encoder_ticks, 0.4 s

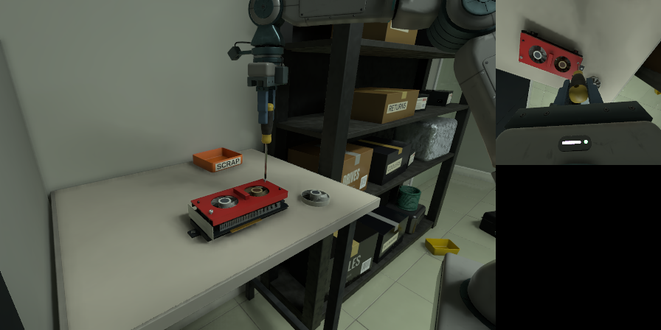R joints 27 27 49 73 -20 89 -173, 578 45 223, -1 0 -100, 22 -98 0, 30. Torso joints 340. Base. Camera 229 559 332, 58 -74 -35, -78 -62 0
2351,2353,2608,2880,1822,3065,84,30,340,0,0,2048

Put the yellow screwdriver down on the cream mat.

2351,2311,2612,2900,1841,3022,139,0,341,0,0,2048
